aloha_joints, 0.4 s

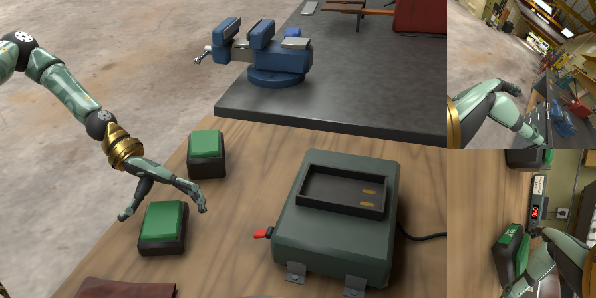R joints 94 -19 -55 123 11 -3 41, 190 -451 909, -66 -31 -69, 35 -93 9, 81, tips 13 -30 90, 18 110 90, 3 110 91. L joints 152 63 73 133 78 58 -23, 393 103 1245, 51 -83 -23, -79 -56 26, 81, tips 13 10 103, 18 -89 104, 3 -89 105. Torso joints 701. Camera -269 -777 1401, 77 34 -54, 37 -93 -6
[2.653, 1.108, 1.282, 2.322, 1.363, 1.008, -0.406, 1.00, 0.013, 0.010, 0.103, 0.018, -0.089, 0.104, 0.003, -0.089, 0.105, 1.648, -0.325, -0.960, 2.152, 0.189, -0.053, 0.721, 1.00, 0.013, -0.030, 0.090, 0.018, 0.110, 0.090, 0.003, 0.110, 0.091, 0.701]

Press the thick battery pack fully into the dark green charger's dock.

[2.654, 1.109, 1.282, 2.323, 1.363, 1.008, -0.406, 1.00, 0.013, 0.010, 0.103, 0.018, -0.089, 0.104, 0.003, -0.089, 0.105, 1.839, -0.349, -1.011, 2.229, 0.107, -0.097, 0.625, 1.00, 0.013, -0.018, 0.099, 0.018, 0.097, 0.100, 0.004, 0.094, 0.103, 0.701]
